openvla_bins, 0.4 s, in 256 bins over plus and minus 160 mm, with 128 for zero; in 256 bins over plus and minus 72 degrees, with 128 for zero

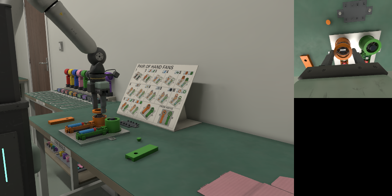R -206 47 1000, 1 98 18, 65 13 -75, 58. Base. Camera 304, -1 -98 -18

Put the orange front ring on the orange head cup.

127 134 129 128 128 128 112 128 128 128
